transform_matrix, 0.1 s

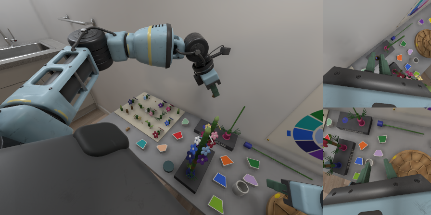R 474 -100 147, 41 28 -87, 56 -83 0, 38. L 627 191 231, 40 -39 -83, -69 -72 0, 12. Base. Head 44 42. Camera 178 58 521, 53 52 -67, 70 -71 0
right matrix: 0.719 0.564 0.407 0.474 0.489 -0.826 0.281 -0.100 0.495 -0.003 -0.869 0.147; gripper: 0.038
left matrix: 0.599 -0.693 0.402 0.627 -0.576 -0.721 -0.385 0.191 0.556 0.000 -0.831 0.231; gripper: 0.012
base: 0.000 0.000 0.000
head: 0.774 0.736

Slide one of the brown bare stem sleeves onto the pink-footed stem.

right matrix: 0.718 0.564 0.408 0.474 0.489 -0.826 0.282 -0.100 0.495 -0.003 -0.869 0.147
left matrix: 0.552 -0.747 0.370 0.630 -0.621 -0.665 -0.416 0.142 0.556 0.000 -0.831 0.249; gripper: 0.000
